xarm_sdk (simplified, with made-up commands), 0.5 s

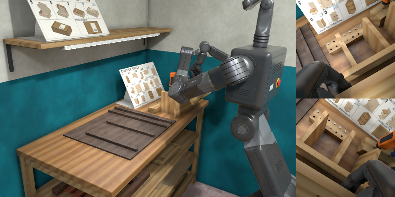R 445 -305 237, -44 2 -90, 90 7 -44, 9, tips 15 28 124, 24 52 126, 6 52 124, -10 43 56, -22 42 51. L 425 -113 237, -41 -25 -88, -90 -7 44, 9, tips 15 -29 124, 24 -53 125, 6 -53 125, -10 -43 56, -22 -42 51. Base. Camera -359 1223 689, 59 -73 -34, -77 -64 3
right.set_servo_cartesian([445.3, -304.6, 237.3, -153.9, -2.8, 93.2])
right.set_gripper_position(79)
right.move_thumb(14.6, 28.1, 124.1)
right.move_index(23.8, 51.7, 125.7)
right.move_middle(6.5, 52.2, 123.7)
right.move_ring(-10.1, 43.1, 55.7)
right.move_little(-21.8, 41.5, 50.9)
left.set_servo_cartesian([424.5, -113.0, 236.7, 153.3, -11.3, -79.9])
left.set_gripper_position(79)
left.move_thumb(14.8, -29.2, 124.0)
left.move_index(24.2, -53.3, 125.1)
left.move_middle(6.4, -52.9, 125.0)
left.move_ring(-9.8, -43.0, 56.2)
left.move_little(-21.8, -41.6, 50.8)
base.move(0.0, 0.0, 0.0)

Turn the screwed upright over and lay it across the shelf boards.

right.set_servo_cartesian([444.0, -304.5, 238.6, -154.0, -2.7, 93.0])
right.set_gripper_position(0)
right.move_thumb(26.2, 81.2, 92.0)
right.move_index(14.8, 20.0, 105.6)
right.move_middle(2.9, 25.5, 103.8)
right.move_ring(-10.2, 43.4, 55.5)
right.move_little(-21.2, 41.1, 51.7)
left.set_servo_cartesian([423.0, -113.5, 237.9, 153.2, -11.7, -79.9])
left.set_gripper_position(0)
left.move_thumb(22.8, -81.7, 90.9)
left.move_index(16.3, -26.5, 109.1)
left.move_middle(3.5, -25.5, 106.0)
left.move_ring(-10.0, -42.5, 56.1)
left.move_little(-21.1, -40.8, 51.2)
base.move(51.3, 2.0, 0.1)
